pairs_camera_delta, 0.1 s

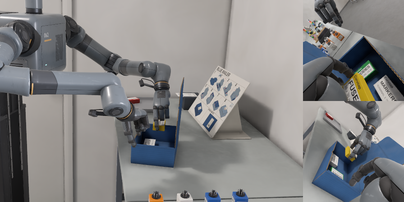R -48 122 1239, 20 88 43, 35 -48 81, 32, tips 16 13 123, 26 79 125, 6 44 75, -13 40 67. L 36 92 1514, 10 96 27, 6 -27 96, 49, tips 16 -2 124, 28 -90 125, 6 -45 64, -13 -42 57. Base. Camera 600, 5 -96 -27

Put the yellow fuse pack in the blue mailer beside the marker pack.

R: position x=+0 y=+0 z=+1 grip=+1 thumb thumb_x=+0 thumb_y=+0 thumb_z=+0 index index_x=+0 index_y=+0 index_z=+0 middle middle_x=+0 middle_y=+0 middle_z=+0 ring ring_x=+0 ring_y=+0 ring_z=+0 | L: position x=+10 y=+49 z=+3 rotation rx=-0.3 ry=+0.0 rz=-0.2 grip=-15 thumb thumb_x=+2 thumb_y=-13 thumb_z=+1 index index_x=-1 index_y=+12 index_z=+0 middle middle_x=+0 middle_y=+0 middle_z=+0 ring ring_x=+0 ring_y=+1 ring_z=+0 | base forward=+0 left=+0 turn_left=+0.0
